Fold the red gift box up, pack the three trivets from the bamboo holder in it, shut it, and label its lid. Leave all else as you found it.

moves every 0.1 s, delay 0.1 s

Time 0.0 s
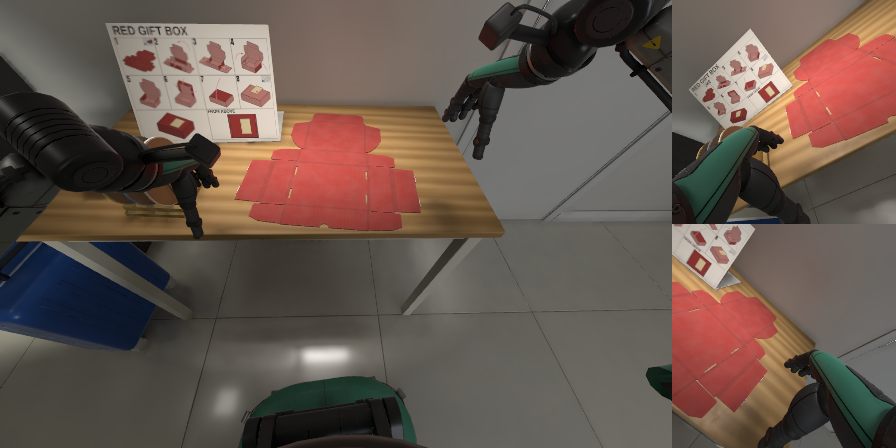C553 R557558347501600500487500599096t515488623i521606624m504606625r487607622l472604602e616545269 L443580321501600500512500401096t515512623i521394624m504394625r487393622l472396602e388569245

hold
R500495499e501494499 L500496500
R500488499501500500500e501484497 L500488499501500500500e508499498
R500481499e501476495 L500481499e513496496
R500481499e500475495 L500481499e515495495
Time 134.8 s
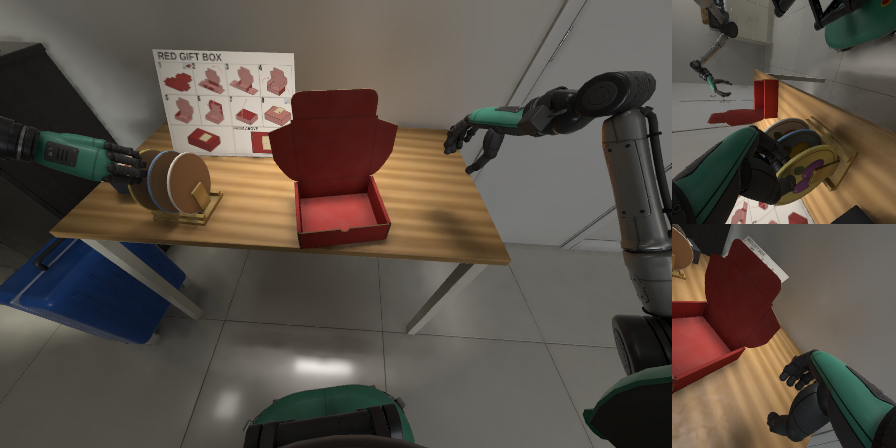C551 R566572356492599515453483587046t515516624i521578625m504577625r488578621l472580609e603577264 L388587355509574566404490524007t515464625i521442626m504442626r487442622l473441610e390564258

Lt500495500i500502499m500506500r500505500l500506500
Lt500497500i500501499m500506500r500505500
Lt501491497i499508498m500502499r500506500l500505500
Lt503476489i499517494m501505496
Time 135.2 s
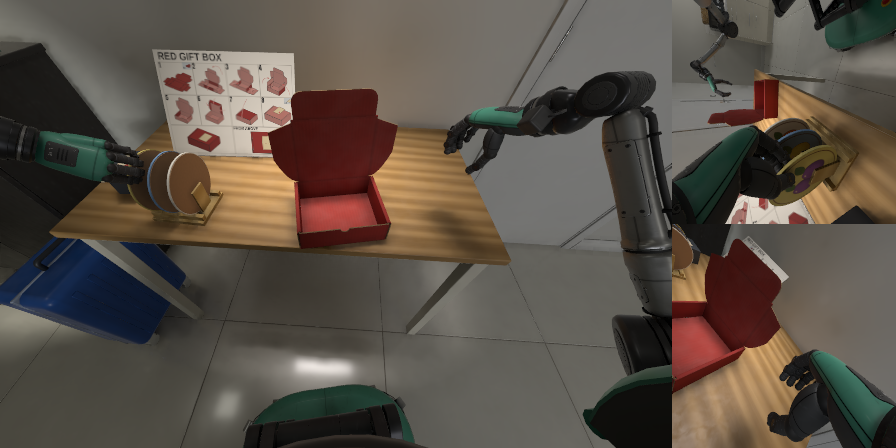C551 R566572356492599515453483587046t515516624i521578625m504577625r488578621l472580609e603577264 L388587355509574566404490524002t515462625i521443626m504446626r487448622l473447610e390564258

Lt505462478i498525489m501510493
Lt505460475i498526486m501511493r502507497
Li497527486m500512493r502508496l500501500
Lt505461476
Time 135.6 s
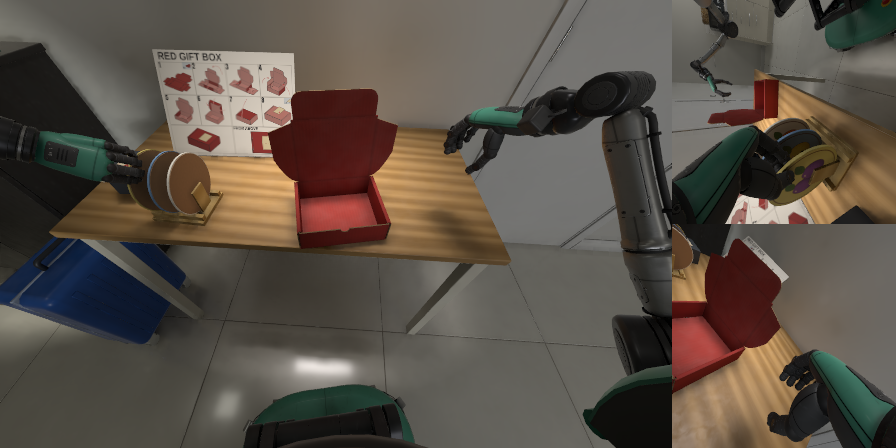C551 R566572356492599515453483587046t515516624i521578625m504577625r488578621l472580609e603577264 L388587355509574566404490524000t516460624i521444626m504447625r488450622l473449610e390564258

Lm501512494
Lm503511495
hold
L499498499
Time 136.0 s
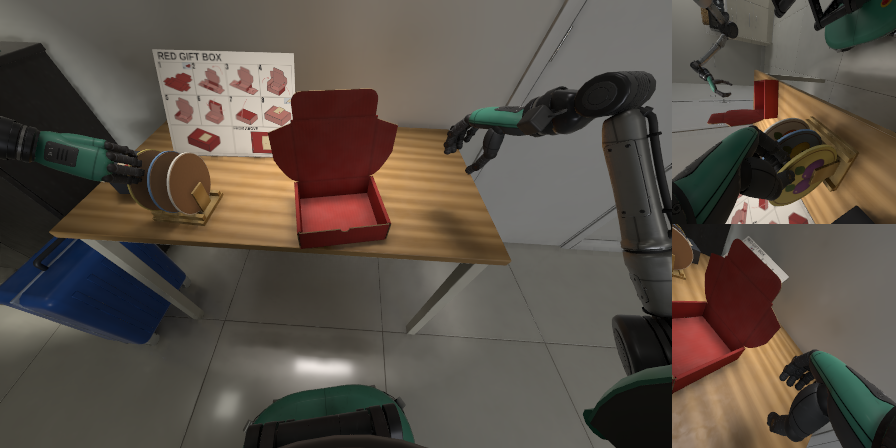C551 R566572356492599515453483587046t515516624i521578625m504577625r488578621l472580609e603577264 L388587355509574566404490524000t517460624i522444626m505447625r488450622l473450610e390564258

L499486496
L498472492
L498465483t503461476
L497468474500499499500
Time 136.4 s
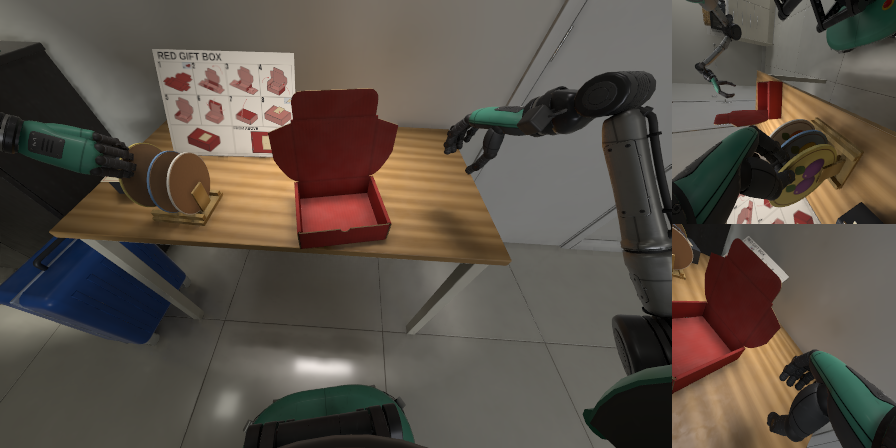C551 R566572356492599515453483587046t515516624i521578625m504577625r488578621l472580609e603577263 L387578352508574566404489524000t517460624i522444626m505447625r488451622l473450610e388562256

L496477462499499498500
L494484453499499497500
L496488447498498497500
L501489448498498496500
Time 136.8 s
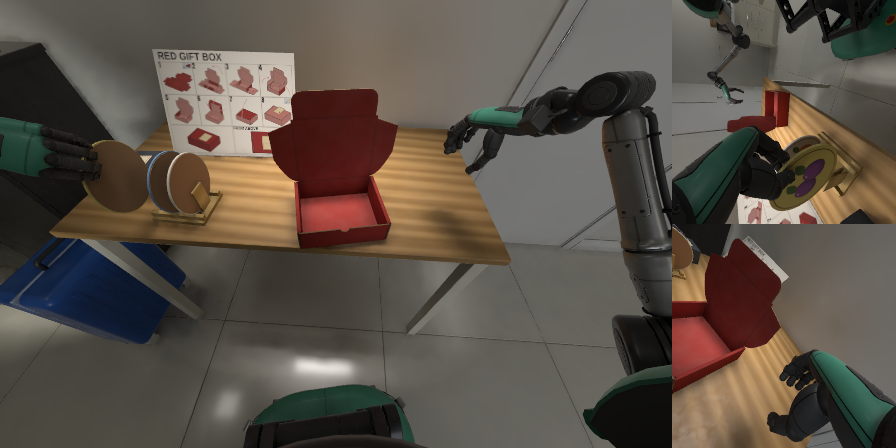C551 R566572356492599515453483587046t515516624i521578625m504577625r488578621l472580609e603577264 L385570334509575566403493522000t517460624i522444626m505447625r488451621l473450610e382565241

L518492461497497494500
L536494476496496492500
L549497493496495491500t502462477i497528486
L553499503496495491500
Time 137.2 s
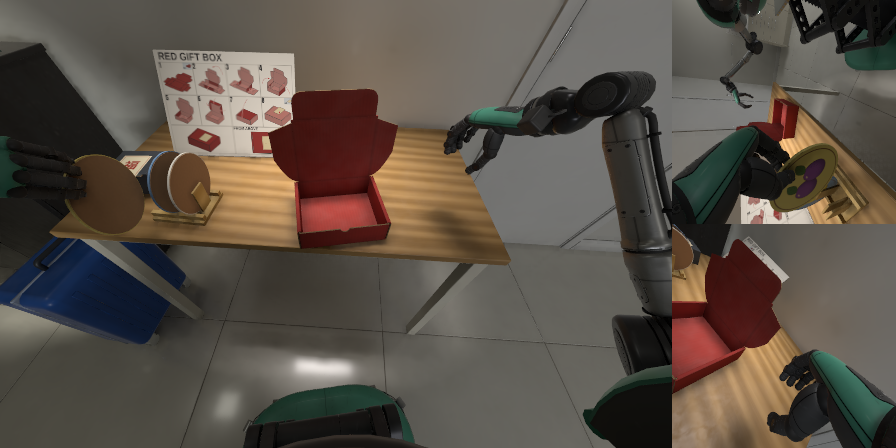C551 R566572356492599515453483587046t515516624i521578625m504577625r488578621l472580609e603577264 L394567322512576564401501517000t517459624i522444626m505447625r488452621l473450610e382569231

L554500508496495491500
L555500509496496491500
L555500509497496490500t500463478i497530484
L555500510497496490500
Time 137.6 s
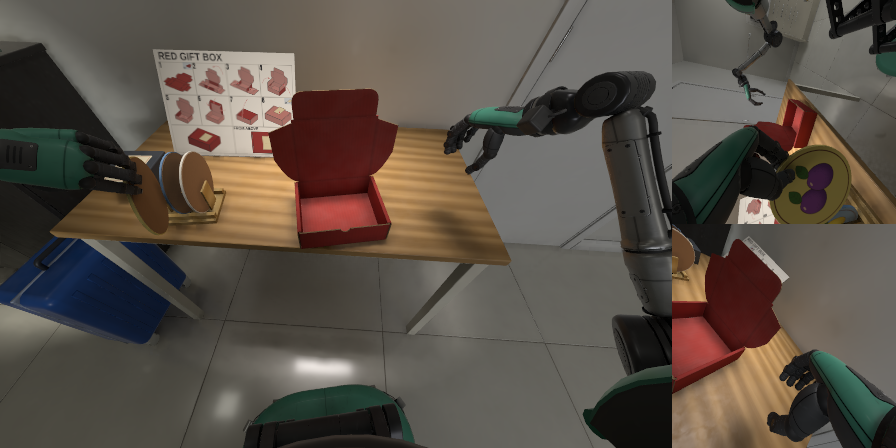C551 R566572356492599515453483587046t515516624i521578625m504577625r488578621l472580609e603577264 L419567326517579560401515508000t518458623i522443627m505447626r488451622l473450610e387576234

L554499509497495491500
L554499509497495491500
L554500509497495490500
L554500509497495490500
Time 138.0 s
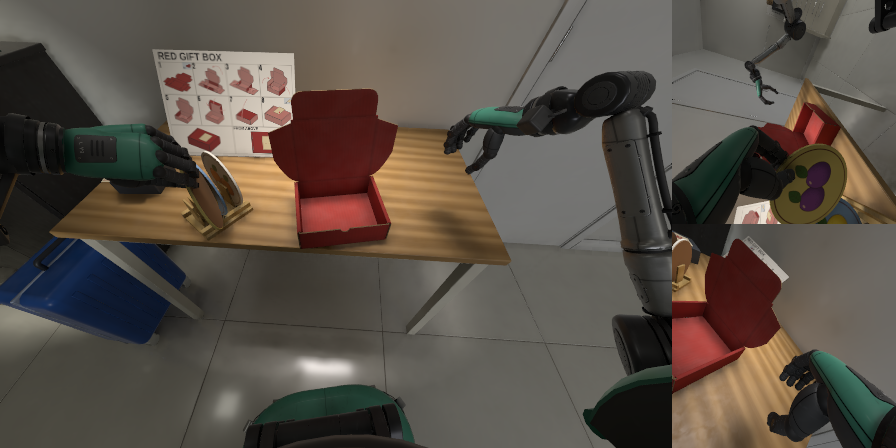C551 R566572356492599515453483587046t515516624i521578625m504577625r488578621l472580609e603577264 L442567330521580557404527499000t518458623i521442626m505447625r488452621l473450610e392580239

L554501510497495489500t499464479
L552503512497494488500
L547505513495492486500
L541508513494491485500
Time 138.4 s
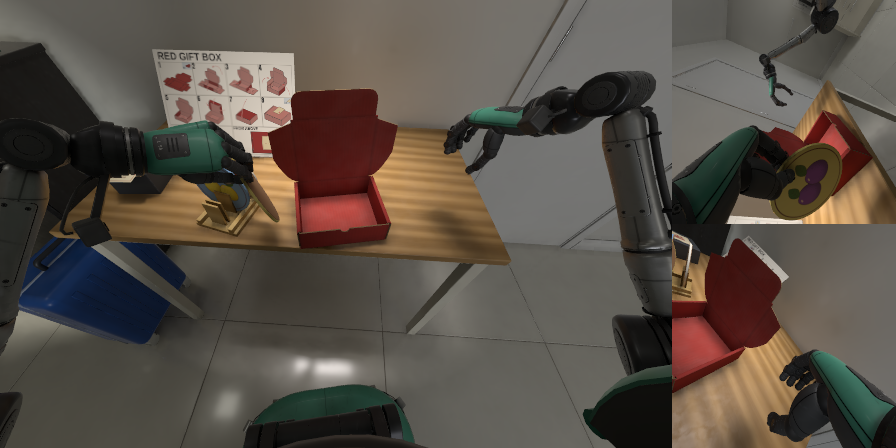C551 R566572356492599515453483587046t515516624i521578625m504577625r488578621l472580609e603577264 L463568334529579554410542488000t518459623i521443626m505447625r488452621l473450610e401586244

L536509514494490484500e529519502
L532511514494490484500e530520499
L531511514494490485500
L531512514494490485500t498464479
